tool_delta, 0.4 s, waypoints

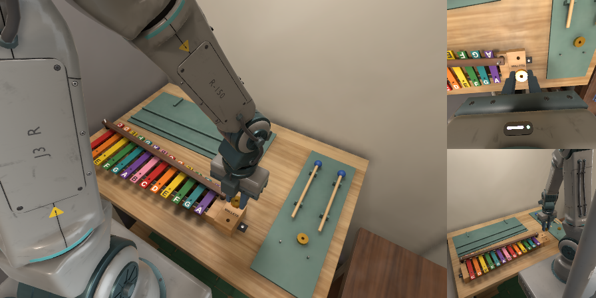R 33 506 310, -1 100 -1, 84 0 -54, 24. Camera 1436, 0 73 68, 100 -1 0

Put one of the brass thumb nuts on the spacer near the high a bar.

R524450503500500499495
